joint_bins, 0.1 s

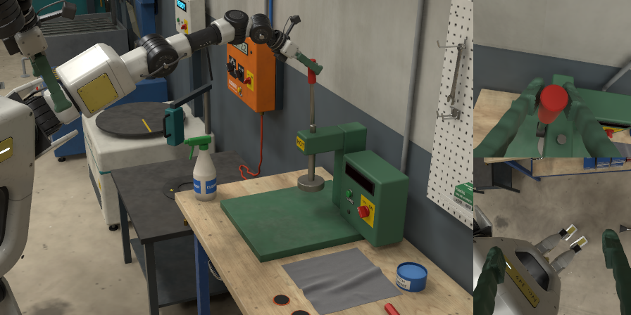R joints 169 8 -139 67 84 88 65, 358 -18 1659, -6 41 -91, 80 -53 -29, 124. L joints 136 45 132 22 29 34 24, 604 986 1450, 57 56 -60, 70 -71 0, 21. Torso joints 578. Camera 1227 -984 2064, -38 82 -42, 91 42 -1

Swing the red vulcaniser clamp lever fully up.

127 128 129 127 127 129 128 255 119 134 144 113 120 138 121 33 128
